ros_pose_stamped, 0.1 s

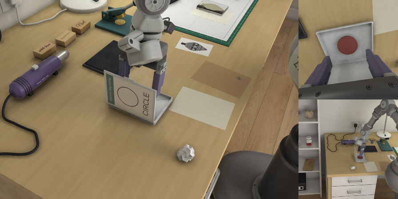R 521 -129 62, 9 9 -99, -71 71 0, 78. Camera 687 418 554, -24 -69 -68, -96 29 5
pose: {position: {x: 0.5213, y: -0.1293, z: 0.0617}, orientation: {x: -0.382, y: 0.922, z: 0.026, w: 0.061}}
gripper: {position: 0.0783}

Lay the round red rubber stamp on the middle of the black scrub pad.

pose: {position: {x: 0.5203, y: -0.1300, z: 0.0595}, orientation: {x: -0.381, y: 0.922, z: 0.028, w: 0.066}}
